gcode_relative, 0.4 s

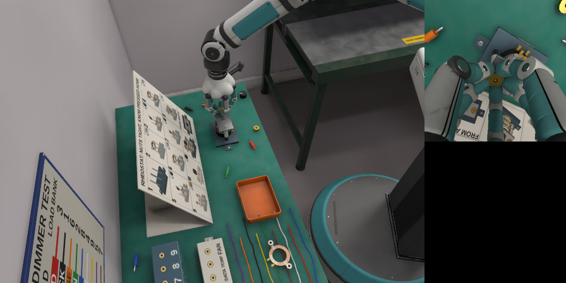R 714 -35 92, 0 0 -100, 3 100 0, 15, tips 0 -16 146, 14 -5 146, 9 13 146, -9 13 146, -14 -4 146. Camera 555 717 884, 16 -60 -78, -98 -17 -7

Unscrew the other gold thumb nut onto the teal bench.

G91 G1 X0.3 Y0.0 Z-0.1 A0.1 B0.2 C44.9 S0.1
